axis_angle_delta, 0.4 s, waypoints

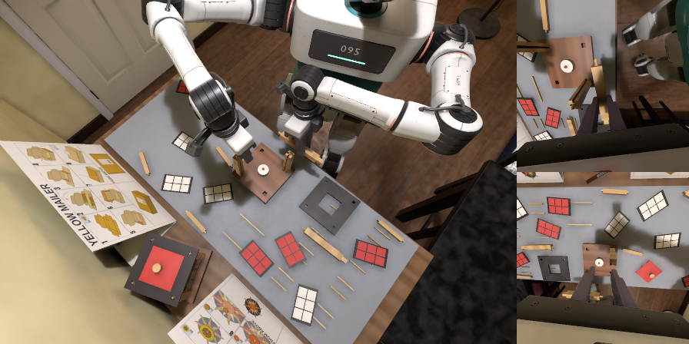R 454 -193 231, -10 13 -99, -52 -85 -6, 38. L 348 -38 142, 13 15 -98, -94 32 -8, 19. Base. Camera 717 -52 894, -32 -12 -94, -31 95 -1

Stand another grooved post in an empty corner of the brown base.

right position: 2.0 6.7 3.8; rotation: 0.52 0.60 -0.62 15.4
left position: 3.6 4.9 7.7; rotation: -0.67 -0.22 0.71 29.1; gripper: 1.0
base: 0.0 0.0 0.0
